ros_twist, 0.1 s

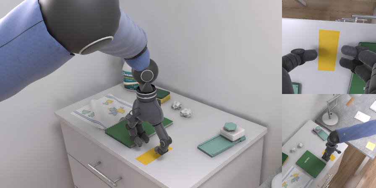R 460 -797 32, 1 2 -100, 71 71 2, 47, tips 0 -36 161, 15 34 161, -15 34 162. Camera -427 -874 658, 89 9 -44, 6 -99 -9

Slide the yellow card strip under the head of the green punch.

twist: {linear: {x: -0.001, y: -0.001, z: 0.000}, angular: {x: 0.00, y: 0.00, z: 0.00}}
gripper: {position: 0.041}
thumb: {thumb_x: 0.000, thumb_y: 0.000, thumb_z: 0.000}
index: {index_x: 0.000, index_y: 0.010, index_z: 0.002}
middle: {middle_x: 0.000, middle_y: 0.000, middle_z: 0.000}
